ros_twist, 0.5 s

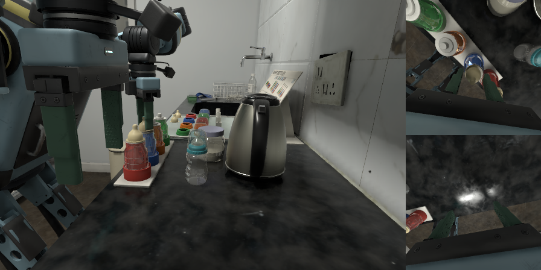R 402 -431 180, 0 1 -100, -1 -100 -1, 89. L 344 -46 122, 1 -1 -100, 58 -81 1, 46. Base. Camera 534 -680 276, -5 96 -27, 100 6 3

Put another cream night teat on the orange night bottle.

right_twist: {linear: {x: 0.000, y: 0.000, z: 0.000}, angular: {x: 0.00, y: 0.00, z: 0.00}}
right_gripper: {position: 0.089}
left_twist: {linear: {x: 0.000, y: 0.001, z: 0.031}, angular: {x: 0.00, y: 0.00, z: 0.00}}
left_gripper: {position: 0.046}
cmd_vel: {linear: {x: 0.000, y: 0.000}, angular: {z: 0.000}}
